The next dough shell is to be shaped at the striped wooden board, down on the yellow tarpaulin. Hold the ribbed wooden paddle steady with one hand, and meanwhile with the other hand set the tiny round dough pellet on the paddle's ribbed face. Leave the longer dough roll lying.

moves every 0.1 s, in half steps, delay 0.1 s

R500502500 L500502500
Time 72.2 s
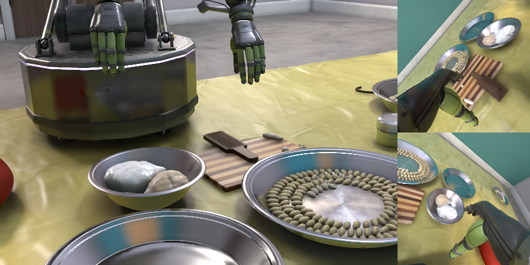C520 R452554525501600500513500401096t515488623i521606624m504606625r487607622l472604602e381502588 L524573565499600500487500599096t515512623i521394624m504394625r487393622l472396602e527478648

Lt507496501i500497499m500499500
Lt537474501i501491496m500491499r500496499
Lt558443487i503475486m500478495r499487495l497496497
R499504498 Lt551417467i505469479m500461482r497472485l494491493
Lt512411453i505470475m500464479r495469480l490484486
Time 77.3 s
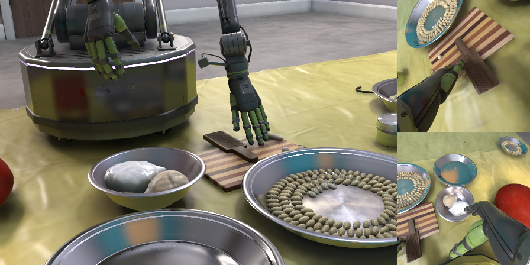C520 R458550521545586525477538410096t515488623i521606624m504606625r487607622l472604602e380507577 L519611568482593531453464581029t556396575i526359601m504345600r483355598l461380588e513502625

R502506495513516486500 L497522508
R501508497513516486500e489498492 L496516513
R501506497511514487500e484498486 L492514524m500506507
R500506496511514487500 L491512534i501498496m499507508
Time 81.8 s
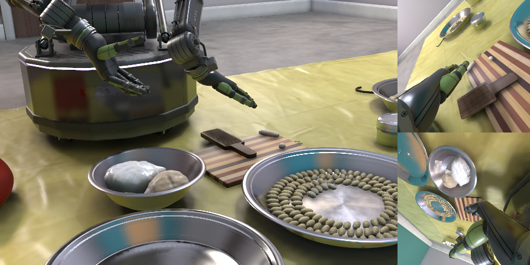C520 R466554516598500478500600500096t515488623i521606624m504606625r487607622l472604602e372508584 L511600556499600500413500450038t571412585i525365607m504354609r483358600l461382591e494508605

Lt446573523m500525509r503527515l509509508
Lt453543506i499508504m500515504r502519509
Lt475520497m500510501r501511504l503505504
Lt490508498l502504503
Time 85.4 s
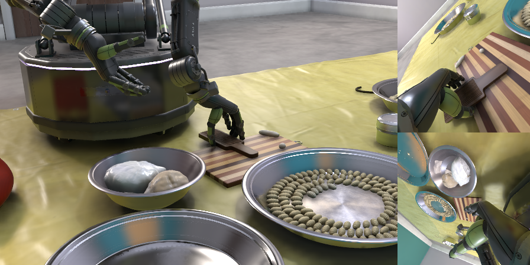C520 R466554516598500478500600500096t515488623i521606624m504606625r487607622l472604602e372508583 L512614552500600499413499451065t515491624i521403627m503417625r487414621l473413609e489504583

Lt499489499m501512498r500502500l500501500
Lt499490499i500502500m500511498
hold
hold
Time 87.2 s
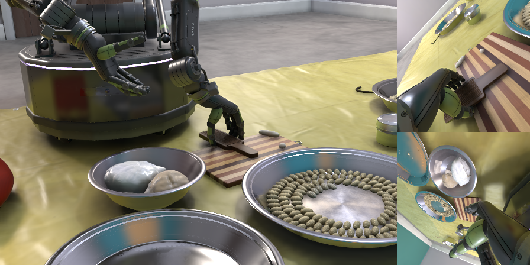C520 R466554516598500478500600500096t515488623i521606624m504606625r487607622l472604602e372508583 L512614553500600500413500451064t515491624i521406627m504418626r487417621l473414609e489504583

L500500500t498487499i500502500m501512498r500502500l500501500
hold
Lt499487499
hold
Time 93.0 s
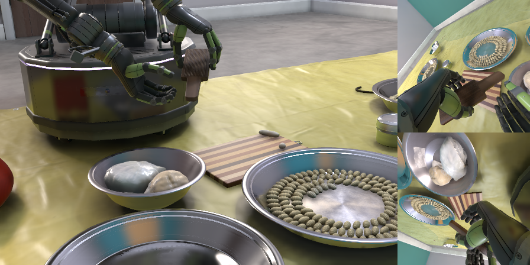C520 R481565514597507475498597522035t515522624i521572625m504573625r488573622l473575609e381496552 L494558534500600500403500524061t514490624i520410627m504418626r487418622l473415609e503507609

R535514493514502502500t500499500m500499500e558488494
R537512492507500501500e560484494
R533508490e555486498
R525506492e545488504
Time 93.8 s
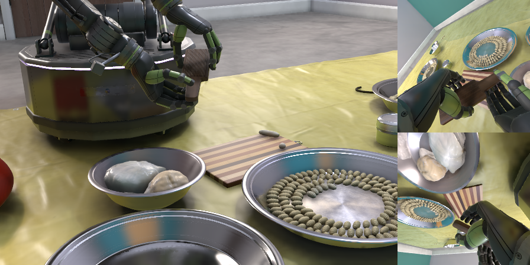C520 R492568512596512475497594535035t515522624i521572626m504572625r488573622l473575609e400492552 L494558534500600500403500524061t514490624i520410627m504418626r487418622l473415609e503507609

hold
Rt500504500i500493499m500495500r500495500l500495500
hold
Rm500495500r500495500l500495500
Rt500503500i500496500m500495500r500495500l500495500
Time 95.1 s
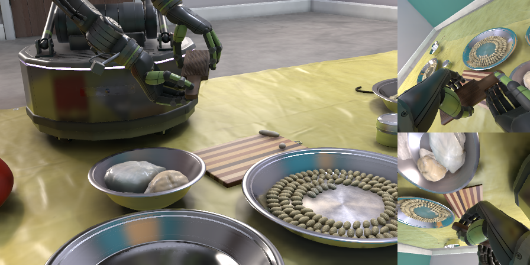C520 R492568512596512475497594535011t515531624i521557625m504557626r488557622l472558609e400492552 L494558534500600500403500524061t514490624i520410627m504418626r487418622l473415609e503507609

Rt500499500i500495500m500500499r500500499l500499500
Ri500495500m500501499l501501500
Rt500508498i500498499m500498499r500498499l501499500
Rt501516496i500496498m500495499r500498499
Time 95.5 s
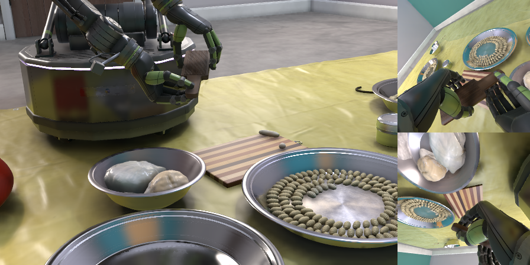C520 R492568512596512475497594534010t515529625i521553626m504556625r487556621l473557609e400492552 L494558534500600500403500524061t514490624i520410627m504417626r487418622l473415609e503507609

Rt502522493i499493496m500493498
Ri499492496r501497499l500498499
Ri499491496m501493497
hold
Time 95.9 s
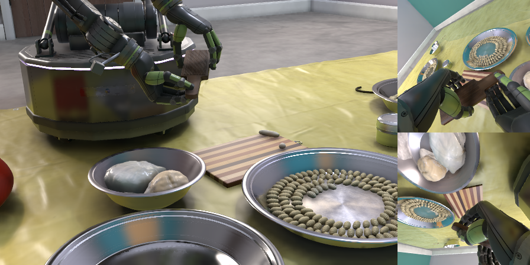C520 R492569512596512475497594534007t515532624i521554625m504555626r488556622l472556609e400492552 L494558534500600500403500524061t514490624i520410627m504417626r487418622l473415609e503507609

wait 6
Lt499490499m501509498
Lt500498500m500502500r500501500
Lt500502500i500498500m500498500r500498500l500498500
Lt500504500i500496500m500496500r500496500l500496500
Rm500492497l501498500 Lt500511500i500494500m500489500r500490500l500491498
Lt500512500i500493500m500486499r500486500l500491497
Lt501508500i500495499m500490499r500489500l500492497
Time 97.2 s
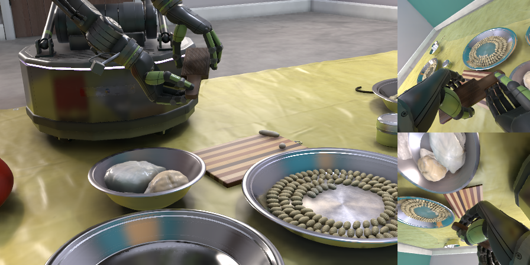C520 R492568512596512475497594534006t516532624i521554625m505554626r488555622l473555609e400492552 L494558534500600500403500524071t514495624i521406627m504412626r487414622l472410609e503507609

Li500499499m500496499l500497499
Li500500499l500499500
Li501497498m500501500l500499500
Li501496498l500499500
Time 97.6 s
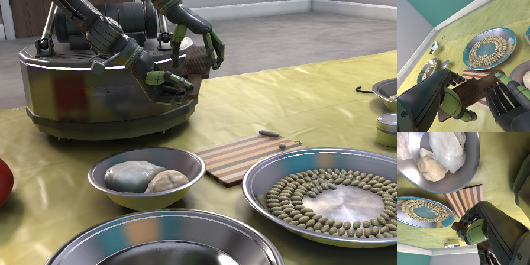C520 R492568512596512475497594534006t516532624i521554625m504554626r488555622l473555609e400492552 L494558534500600500403500524083t515503624i521406627m504403625r487403622l472403606e503507609

Li501496498
Li500496498
Li500496498
Li500495498
Rt500519494m500492496r500497499 Li500495498
Li500495498
Li500496498
Li500496498
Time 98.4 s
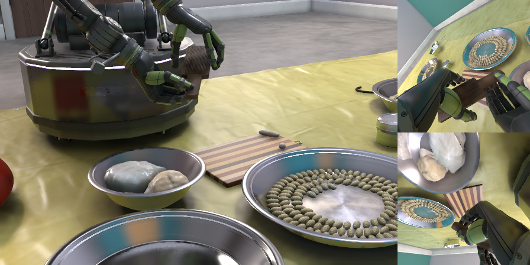C520 R492568512596512475497594534006t516532624i521554625m504554626r488554622l473555609e400492552 L494558534500600500403500524083t515503624i521405627m504403625r487403622l472403606e503507609

Li500496498
Li500496498
Li501496498
L500500500t500497500i500494498m500503500r500503500
L498490501t500488500i500502498m500512500r500511500l500508503
L501478502i500502498r500511500
L520464503t500489500i500504498m500512500r500511500l500507503
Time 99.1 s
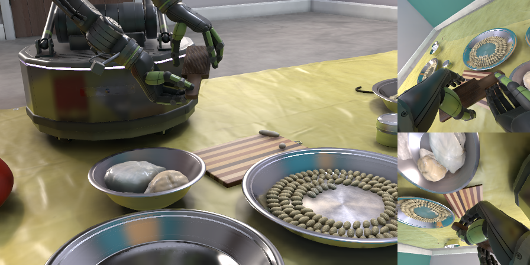C520 R492568512596512475497594534006t516532624i521554625m504554626r488554622l473555609e400492552 L494557534500600500403500524073t515496625i521406627m504410625r487410622l472406607e503507609

L546454505500504500500t500489500i500507499m500512500r500512500l500515501
R500502500 L573468509500508500500t500490500i500511500m500512500r500512500
R500500500 L592494513500514500500t500490500i500512500m500505500r500506500e577470534
R497500499496500500500 L600518515502518499500t500497500i500511500m500505500r500505500e584462540
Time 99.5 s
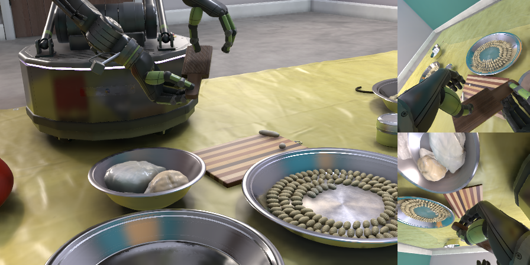C520 R492568512596512475497594534006t516532624i521554625m504554626r488554622l473555609e400492552 L506549536500600500404500528048t515484625i521416626m504425625r487424622l472423610e511504612

R496498497493502499500 L600536513501522497500t500498500i500510500l500502500e576458542
R495498498491502500500t499519494i500492497m501491495l500499500 L587556511500522500500t500497500i500505500e560460537
R495498498488500499500 L577570509500524500500t500499500i500501500e547466525
R496498497487500500500 L565584509499524498500t500493499i500502499m500502499e532476515
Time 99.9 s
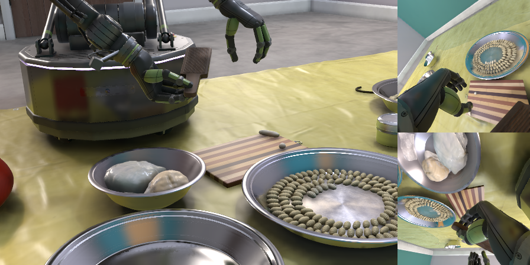C520 R491567512596511474497596528006t516532625i521554625m504553625r488554622l473554609e397493552 L527559539500600500410500543037t515480625i521426626m504428625r487427622l472425609e527496620

R495498498487500500500 L557590509499522498500t500499500i500502500m501500500
R496496497486502498500 L554596508500520500500
R495498498486502498500 L551596507500518500500m500499500
R495498498487500500500 L544598506500514500500
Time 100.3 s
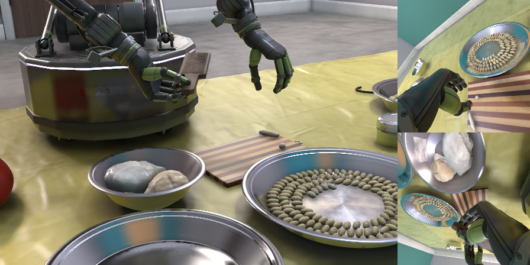C520 R490566511596508472497598518006t516532625i522554625m505553625r488554622l473554609e393493551 L540578541500600500418500557034t515478624i521428625m504428625r487427622l472425609e531493621

R495496498487500500500 L539602505499508498500
R498496501486500498500e488504502 L525598500497504499500
R496496502486500498500 L513594500
R495498498488502499500 L504570500
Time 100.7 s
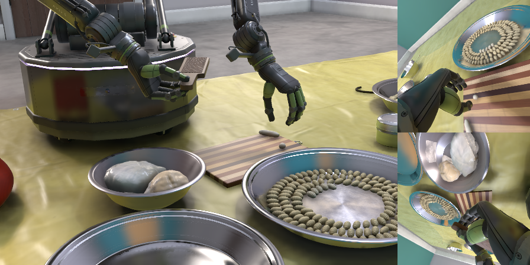C520 R490564512596504471498600507006t516532625i522554625m505553625r488554622l473554609e390493549 L547599542500600500422500562035t515478625i521428626m504428625r487427622l472425609e525498613

R494500497491502500500 L498546501
R496500497496500500500 L497524499
R497502499497500499500e497510515
R499500498
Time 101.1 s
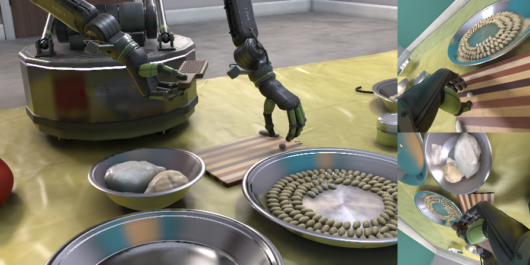C520 R488564511595503470497600501006t516532625i522554625m505553625r488554622l473554609e387497554 L547608542500600499422500562035t515478625i521428626m504428625r487427622l472425609e518502605

R500502500500500500500
hold
R500504500
hold
L502508499502500499500
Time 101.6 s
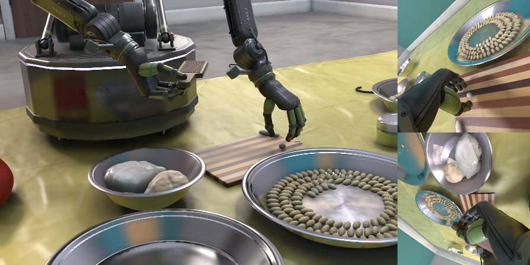C520 R488563511595503470497600500006t516532625i522554625m505553625r488554622l473554609e387498556 L547608542500600499422500562035t515478625i521428626m504428625r487427622l472425609e517502605

L504516498
Rl501499499 L503522496
L504524498
L504522498
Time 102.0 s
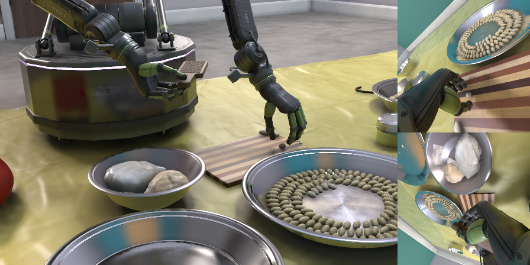C520 R488564511595503470497600500006t516532625i522554625m505553625r488554622l473554609e387498556 L548610541500600500422500562035t515478625i521428626m504428625r487427622l472425609e515502600

L502518499
Rr500497499l500501500 L500512500
hold
hold
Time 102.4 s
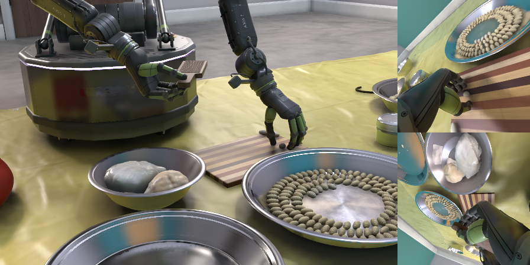C520 R488564511595503470497600501006t516532625i522554625m505553625r488554621l474554609e387498556 L548614541500600500422500562035t515478625i521428626m504428625r487427622l472425609e512502594

Rl499501500
hold
L502504499
L502506499
hold
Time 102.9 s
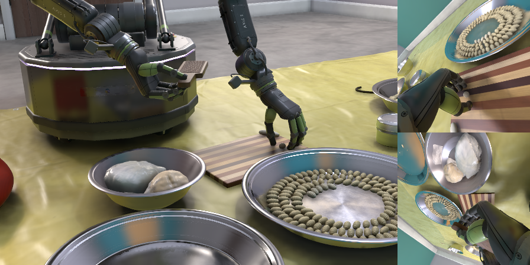C520 R488563511595503470497600500006t516532625i522554625m505553625r487554622l473555609e387498556 L548614541500600500422500562035t515479625i521428626m504428625r487427622l472425609e512502593

hold
Lt500495500i500504500m500503501r500504500l500503500
Lt500487500i500513500m500511500r500513500l500512500
Lm500512500
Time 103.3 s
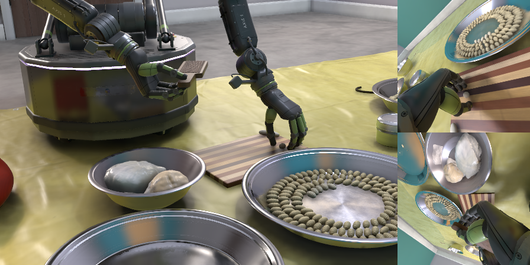C520 R488563511595503470498600500006t516532625i522554625m505553625r487554622l473555609e387498556 L548614541500600500422500562034t515479625i521430626m504429626r487429622l472427609e512502592

Lt501486500i500507500m500508500r500506500
Lt501489499i500504500m500505500r500504499l501505500
Lt501486498
Lt502488498i500503500r500508500l500508500
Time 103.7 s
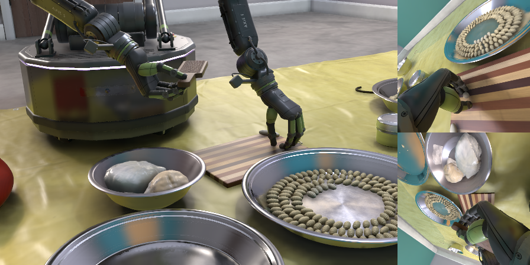C520 R488563511595502470498600500006t516532625i522554625m505553625r487554622l473555609e387498556 L548613541499600501422499562022t513478626i521440626m504440626r487440622l472438609e512502592

Lt502487498i500503500r500507500l500507500
Li500500499r500499500l500499500
Ri499493498m500491495r501496498 Lt501485498
Lt502483498
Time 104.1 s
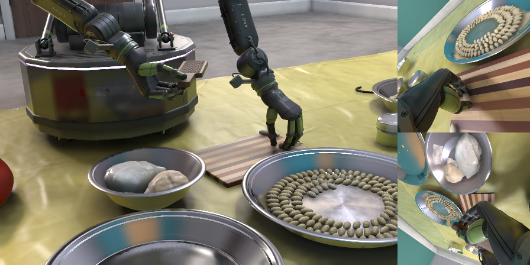C520 R488563511595502470498600500006t516532625i522554625m505553625r487554622l473555609e387498556 L548614541499600501422498562020t513478626i521443625m504442625r487444621l472442610e512502591

Lt502481497
Lt502480497
Lt502481497
Lt502479496
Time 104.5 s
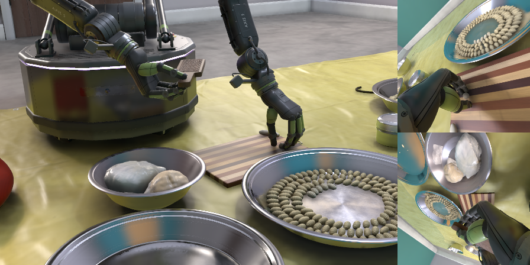C520 R488563511595502470498600500006t516532625i522554626m504553625r488553621l473555609e387498556 L548614540498600501422498562020t513477627i521442625m504442625r487441621l472439610e512502591

Lt503477495
Ri499492497r500498499 Lt503474494
Lt504473493
Lt504474492
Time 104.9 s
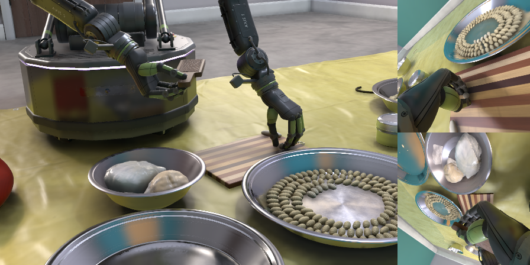C520 R488563511595502470498600500006t516532625i521554626m504553625r487553621l473555609e387498556 L548614541498600501422498562010t514467625i521442625m504442625r487441621l472439610e512502591

Lt503484493
Lt502490495i501501500
Lt501494497
L501504502t501497498i500503500
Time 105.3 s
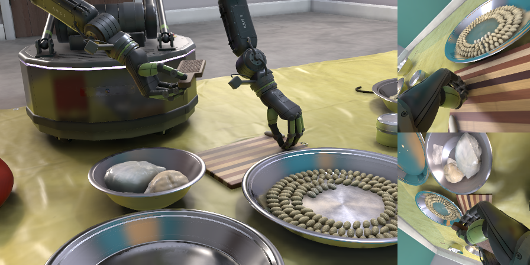C520 R488563511595503470497600500006t516532625i521554626m504553625r487553621l473555609e387498556 L548614541500600500422500562000t517453621i521440625m504441625r487441621l472439610e512502592

Lt501501501
Lt501503501i500502500
Lt500503501
Lt500503501
Lt500503501
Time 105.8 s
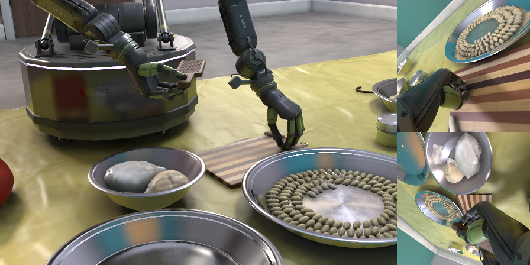C520 R488563511595503470497600500006t516532625i521554626m504553625r487553621l473555609e387498556 L548614541500600500422500562001t517457622i522441626m504441626r487441621l472439610e512502593

Lt500503501
Lt499503501
Lt499503501
hold
Lt500502501
Lt500502501
hold
Lt499502500
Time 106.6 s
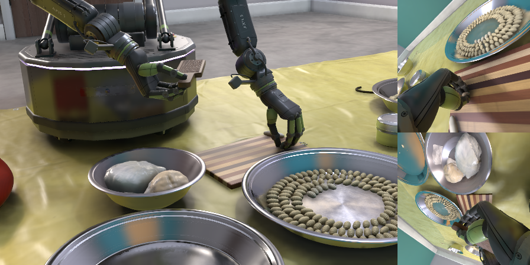C520 R488563511595503470497600500006t516532625i521554626m504553625r487553621l473555609e387498556 L548614541500600500422500562006t516463624i522442626m504441625r487441621l472439610e512502593

hold
Lt500501500
Li500499500
Rt498519494r501498499
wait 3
